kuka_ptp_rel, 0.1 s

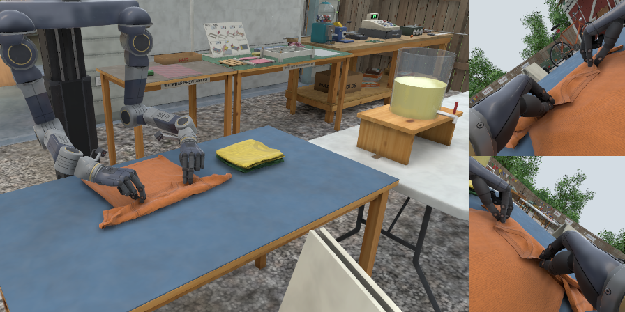R joints -79 11 90 90 54 -47 -68, 532 -73 25, 45 36 -82, 71 41 57, 0, tips 16 37 126, 24 50 126, 7 50 126, -10 40 59, -21 40 53. L joints 79 -3 -72 92 59 -42 -63, 527 106 25, 46 -34 -82, -74 37 -57, 0, tips 15 -42 125, 25 -48 125, 7 -50 126, -9 -40 60, -21 -40 54. Torso joints 565. Base. Camera 1480 -600 639, -66 63 -41, 68 73 3

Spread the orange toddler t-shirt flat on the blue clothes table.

R: PTP_REL {A1 2.09, A2 1.62, A3 -1.75, A4 1.61, A5 -4.66, A6 -1.85, A7 3.27}
R: SET_little({little_x -0.4, little_y 1.0, little_z -1.4})
L: PTP_REL {A1 -2.17, A2 4.39, A3 -1.90, A4 1.13, A5 -2.91, A6 1.22, A7 8.69}
L: GRIP(0.2)
L: SET_ring({ring_x 0.1, ring_y -0.9, ring_z -1.6})
L: SET_little({little_x -0.3, little_y -0.8, little_z -1.2})
